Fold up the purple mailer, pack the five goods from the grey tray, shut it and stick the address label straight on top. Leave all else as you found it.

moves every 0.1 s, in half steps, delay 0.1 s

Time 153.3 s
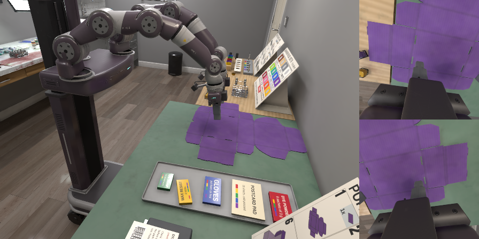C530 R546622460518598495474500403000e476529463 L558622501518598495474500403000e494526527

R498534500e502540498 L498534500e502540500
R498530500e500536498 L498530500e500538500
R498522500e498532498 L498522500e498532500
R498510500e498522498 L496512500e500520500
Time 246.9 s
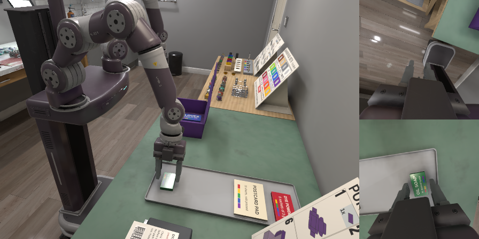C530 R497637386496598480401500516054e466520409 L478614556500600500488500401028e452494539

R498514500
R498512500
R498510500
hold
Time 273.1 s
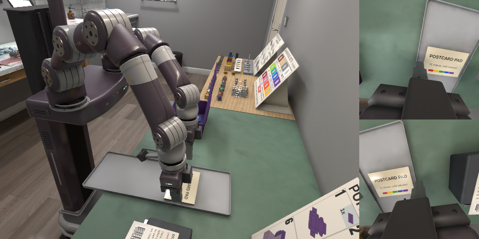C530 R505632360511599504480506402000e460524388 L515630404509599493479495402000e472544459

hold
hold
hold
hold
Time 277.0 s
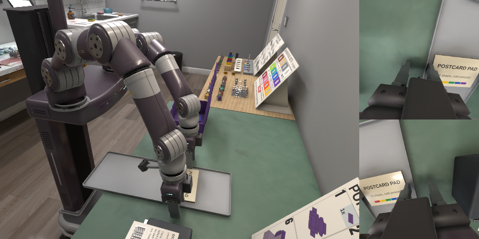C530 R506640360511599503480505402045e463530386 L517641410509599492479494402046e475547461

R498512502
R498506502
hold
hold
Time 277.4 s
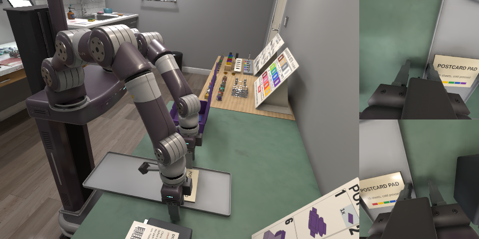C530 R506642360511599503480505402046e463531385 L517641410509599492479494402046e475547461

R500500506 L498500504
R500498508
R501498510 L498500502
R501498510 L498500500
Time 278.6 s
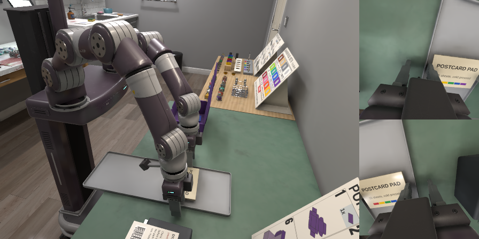C530 R506637361511599502481504402044e462527388 L517636410509599494480496402044e474544461

R494414536 L491412522
R493426556 L488422543
R490448575 L485444563498500500500
R489470589504498500500 L482466577
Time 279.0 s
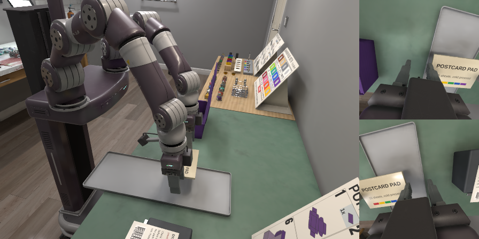C530 R505622369511599501480503402043e458516394 L515621417510599493480495402043e472531466

R487484597 L478480585498500502500
R485490599 L480486587
R487494599 L484488587
R493494600504498500500 L486490587500500500500
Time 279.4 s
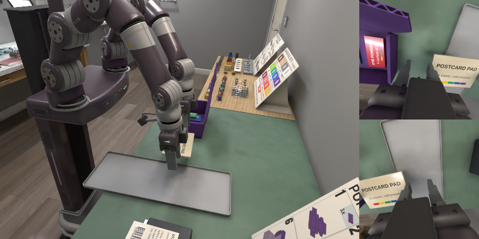C530 R501619388511599502481504402043e455508405 L512618437510599493480495402043e470517477

R499494600 L492494587500498500500
R503496600 L499494588
R511496600504500498500 L505494588
R515498601 L509496588
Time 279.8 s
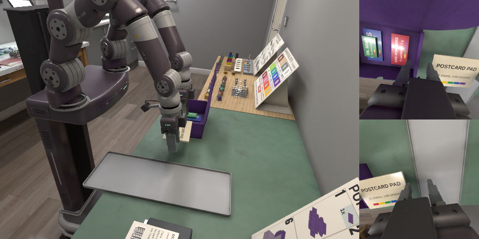C530 R501619408510599502483503402043e455505416 L511618457510599493482495402043e469509488

R517496601 L511496588500500502500
R519496599504498498500e501500528 L512496585e514484543
R519496599 L512498585498500500500
R519496599 L512498585498498500500
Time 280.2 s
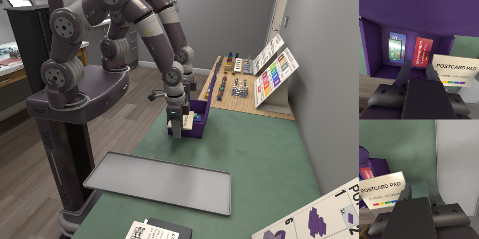C530 R505619428511599502484503401043e456505426 L514617477510599493482495402043e471505498

R519498601 L512496585
R519496601506498498500 L510498586
R519496599 L510498586500500500500
R519496593 L510498578
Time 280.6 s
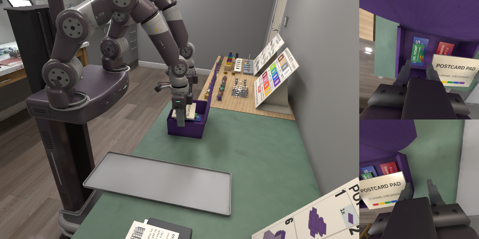C530 R508619448510599501485503401043e459508437 L517617498510599493484495401043e473504509

R511496562 L504498546
Re507496512 L499498512e500502506
hold
R502496506
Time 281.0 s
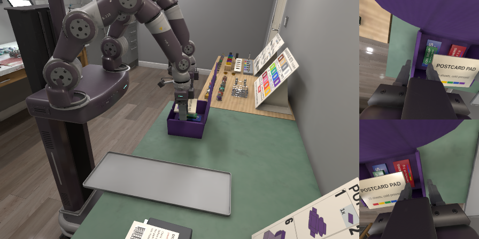C530 R510619458510599502485503401043e460509444 L519617507510599493484495401043e473504516

R502496508504500498500
hold
R506498508 L498502492
R518518507 L512522491
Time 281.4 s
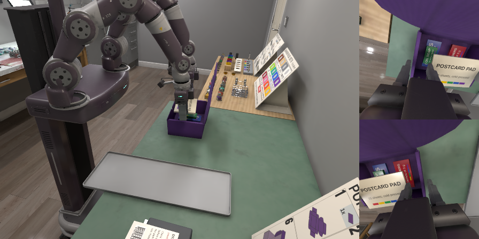C530 R510619458510599502485504401043e460509444 L519617507510599494484496401043e473504516

R530542506 L524544493
R524560507 L518560493
R510564507 L504566494
R502546508 L494550494
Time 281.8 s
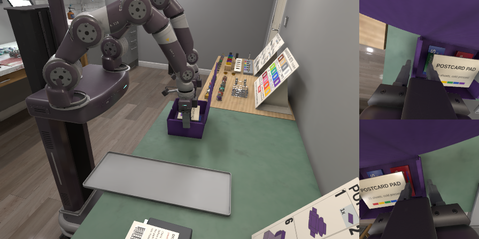C530 R514630458509600502485504401043e467516445 L523628507510599494484496401043e481510515

R500526508 L494530494
R502516506 L494518492
R504512506 L496512492
R504508506 L498510492
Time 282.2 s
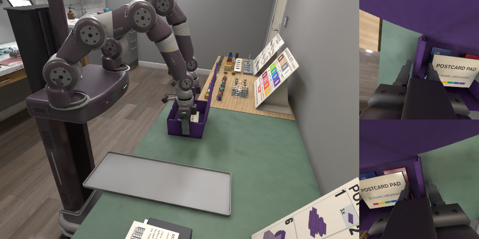C530 R514637458510599502485504401043e470521446 L523635507510599494484495401043e485516515

R502508508 L498508492
L498506492
R502510504 L498506494
R502510498 L498506500
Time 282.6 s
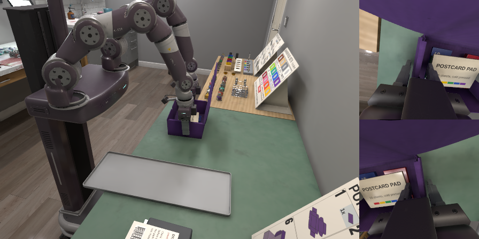C530 R514637458510599503485505401042e471522446 L523636507510599493484495401043e486517515

R499510490 L498506508
R499508488 L499506510
R499506488 L498504508
hold
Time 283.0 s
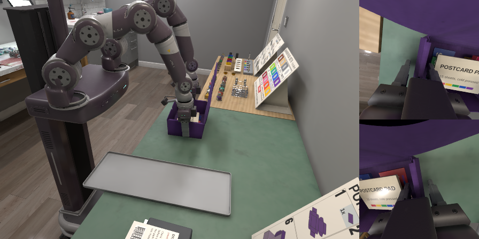C530 R514638456511599504485506401045e471522444 L523636509510599492484494402046e486518516

hold
hold
hold
hold
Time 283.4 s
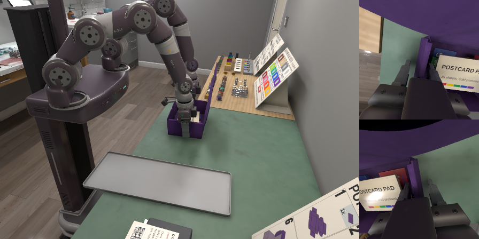C530 R514638456511599504485505401045e471522444 L523636509510599492484494402046e486518516

hold
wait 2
R498458502 L498468500
R496416502 L498432496
R487402489 L494414494
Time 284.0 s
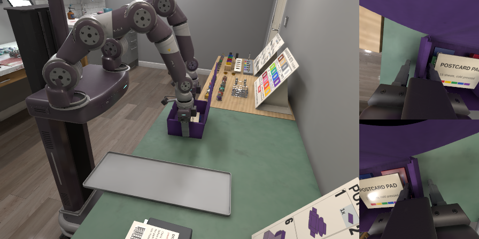C530 R514632456511599504485505401045e467516443 L523632509510599492484494402046e482512516

R478412471498502502500 L488414493502500500500
R467442448498502506500 L473422489506502506500
R458472424498502506482 L459430488509504512460
R452494414496502506500 L445440485511504513460
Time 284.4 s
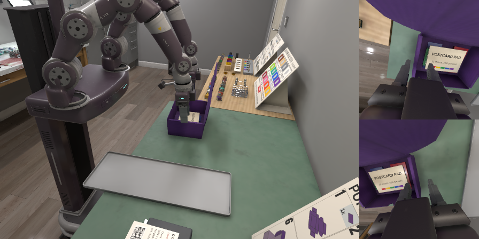C530 R510617450510599503484505401045e460507439 L520616508508599495483496401046e474504516

R447508413496504506500 L437450485511504513469
R446516415496504506500 L458470492
R446522417496502506500 L484490499502502504500
R448528419496502508500 L496498500
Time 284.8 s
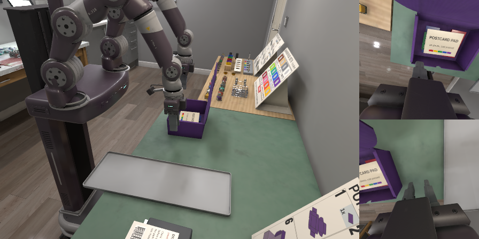C530 R499618431506600502482503402027e456504430 L509606505501600501481501402000e464497514

R450536422496504508500
R457554434
R465564450498502504500 L498498500
R481542473
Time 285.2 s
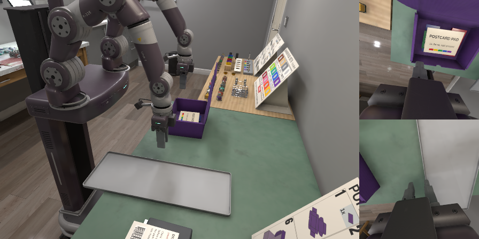C530 R489627415501600501480501402027e458507420 L509606505500600501481501402000e464497514

hold
R496500500
hold
hold
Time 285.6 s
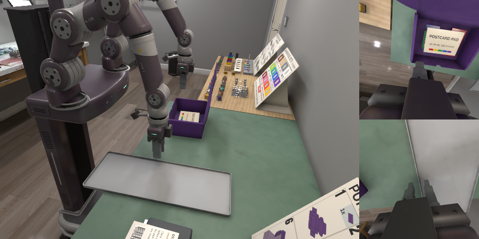C530 R487633412500600500479500402027e460511417 L509606505500600501481501402000e464497514

hold
R498500498
hold
hold
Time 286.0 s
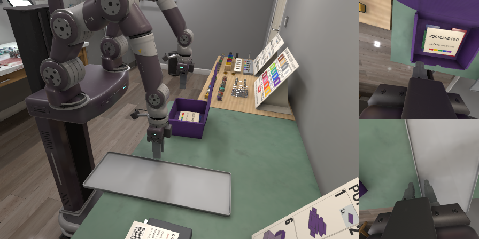C530 R487633412500600500479500402027e460511417 L509606505500600501481501402000e464497514

R498498500
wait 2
R500510500
R500522502
R500526502
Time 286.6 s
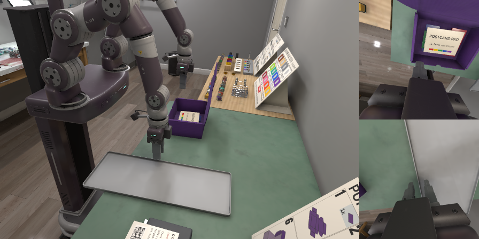C530 R487635412500600500479500402027e461512417 L509606505500600501481501402000e464497514

R500526500
R500520500
R498514500
R498510500
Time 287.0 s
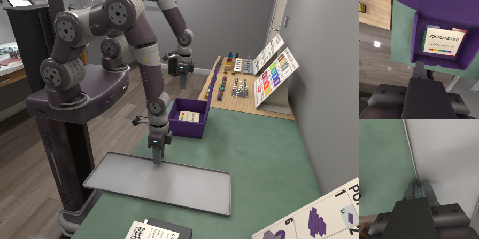C530 R487640412500600500479500402027e465516416 L509606505500600501481501402000e464497514

R498508500
R498504500
hold
hold
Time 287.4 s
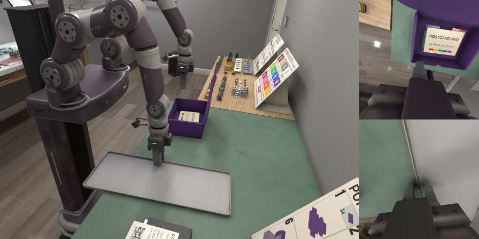C530 R487642412500600500479500402027e466518416 L509606505500600501481501402000e464497514

R498498500500500500472
hold
hold
hold
hold
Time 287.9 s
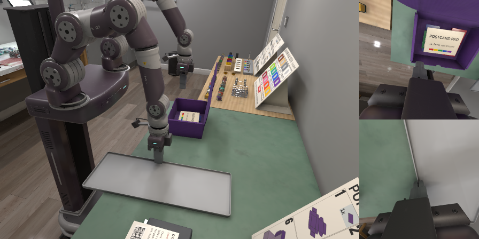C530 R487642411500600500480500402003e466518416 L509606505500600501481501402000e464497514

hold
R510498497
R524498495
R538498490
R545498488
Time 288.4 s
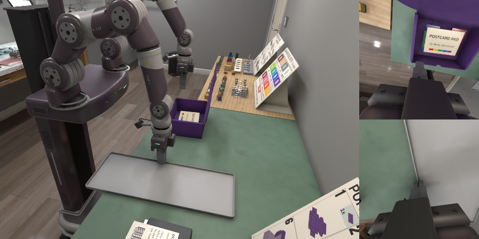C530 R491642411500600500479500402003e466518416 L509606505500600501481501402000e464497514

R555498487498500498500
R561496485
R567496483
R573496480
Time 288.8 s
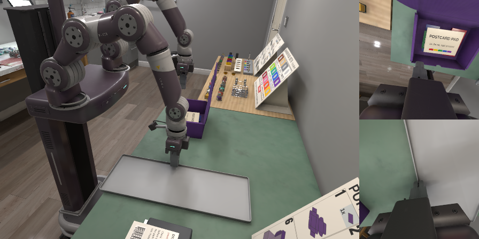C530 R504642408499600500479500402003e470522415 L509606505500600501481501402000e464497514

R573496480
R571496482
R569496482
R565496485
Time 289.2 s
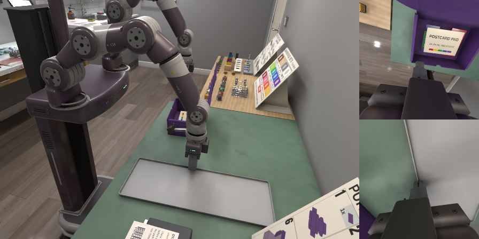C530 R520642404499600500479500402003e476530413 L509606505500600501481501402000e464497514

R557496485
R549496487
R540498490
R530498492
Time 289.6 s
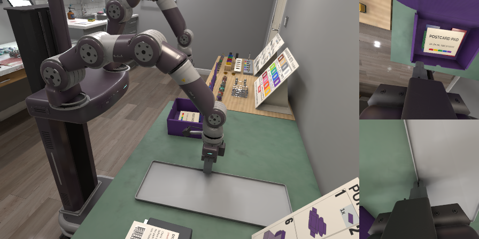C530 R532641400499600500479500402003e480538412 L509606505500600501481501402000e464497514

R516496497
R504496500500498496521
hold
R498498500
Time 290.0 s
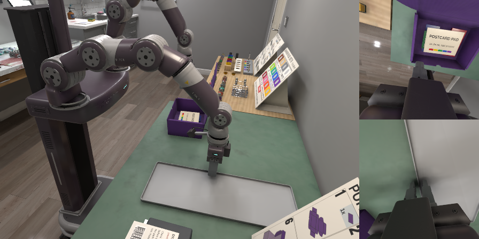C530 R535641400500600500480500402024e482541412 L509606505500600501481501402000e464497514

hold
hold
hold
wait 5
R496482502
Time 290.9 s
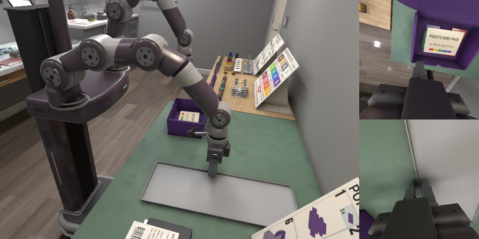C530 R536641400501600500480500402024e482541412 L509606505500600501481501402000e464497514

R496462502
R494436502
R488416503
R466418510
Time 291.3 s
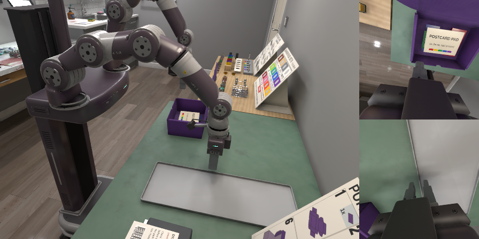C530 R535631400501600500480500402024e480535412 L509606505500600501481501402000e464497514

R445432517500500502476
R427448520
R415462522
R411468525
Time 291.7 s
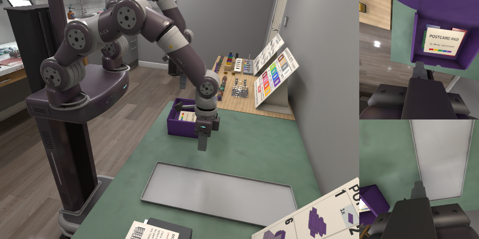C530 R520617404501600499480500402000e467514416 L509606505500600501481501402000e464497514

R411468525
R411468525
R411470525
R411470525
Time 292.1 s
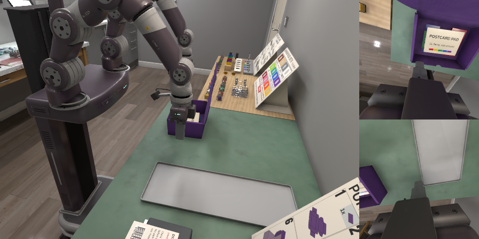C530 R503611409501600499480500402000e457505418 L509606505500600501481501402000e464497514

R417472522500498502500
R447482515
hold
hold
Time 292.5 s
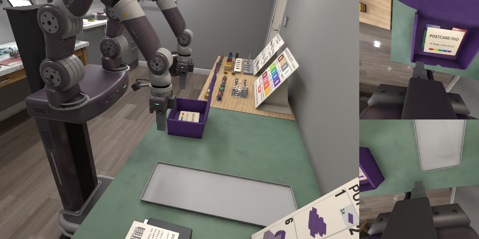C530 R489606412501600499481499402000e444496422 L509606505500600501481501402000e464497514

hold
R496498500
B495507501
B487520504
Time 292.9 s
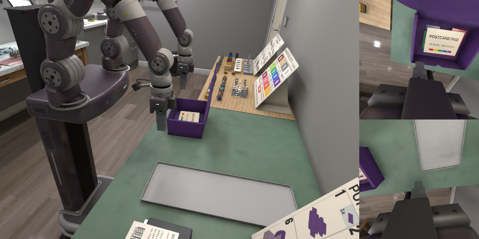C530 R489606412500600499481500402000e444496422 L509606505500600502481501402000e464497514

B479532506
B474540507
B471544508
R500500500 B472543508
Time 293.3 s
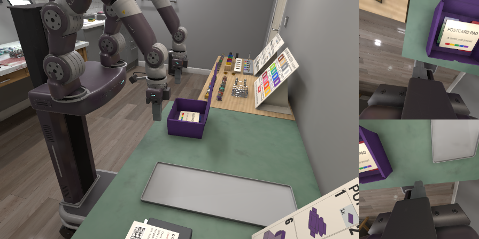C530 R483606431500600499483499402000e439496436 L501606525500600501483501402000e457497529

B476537507
B482527505
B490515503
hold
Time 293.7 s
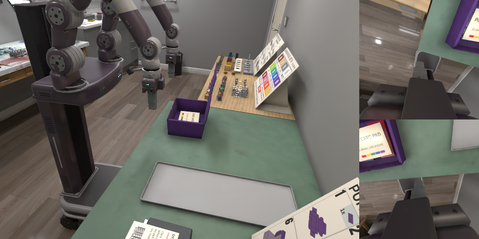C530 R478606449501600499485499401000e433497455 L494606543500600501484501401000e449497548

hold
hold
hold
hold
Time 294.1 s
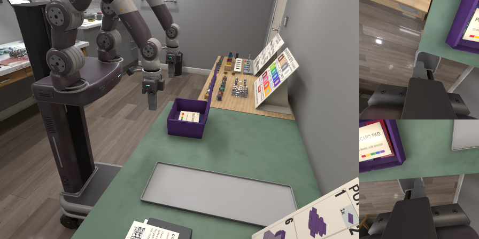C530 R478607448500600500485500401000e432497456 L494606542500600502484502401000e449497549

hold
hold
hold
R498500500 L498500500
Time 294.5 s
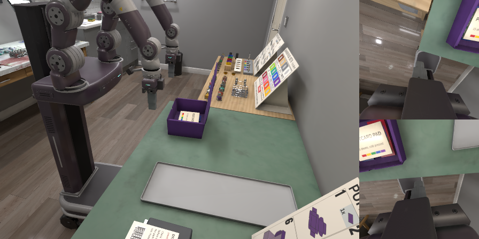C530 R478606449500600499485499401000e432496456 L494606543500600501484501401000e449497549

R498510500e500512500 L498510500e500512500
R498526500e500528500 L498526500e500528500
R498538500e502540500 L498538500e500540500
R498542500e502542500 L498542500e502542500
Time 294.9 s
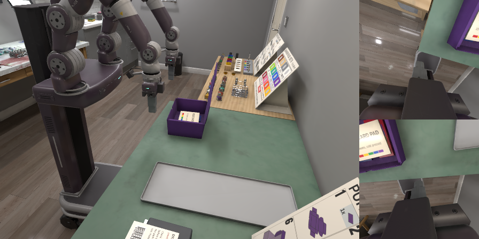C530 R478611449500600499485499401000e432500456 L494610542500600501484501401000e449500549

R498538500e500540500 L498538500e500540500
R498524500e496530500 L498524500e496530500
R498508502
L498500502
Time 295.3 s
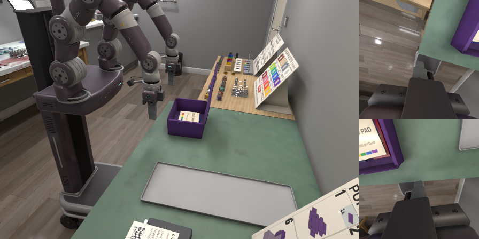C530 R478618449500600499485499401000e432508456 L494617542500600501484501401000e448508549

hold
hold
hold
R508480496 L506480494
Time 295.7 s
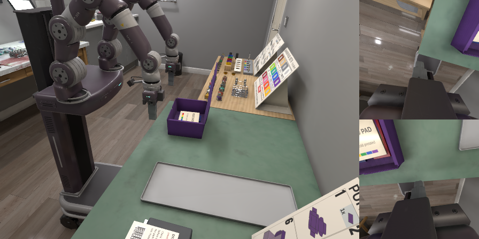C530 R478618449500600499485499401000e432508456 L494617543500600501484501401000e449508549

R520462491 L517462489
R529466484 L529466488
R539478480502504500500 L541476488498496500500
R545488478508524496500 L549484485490478499500
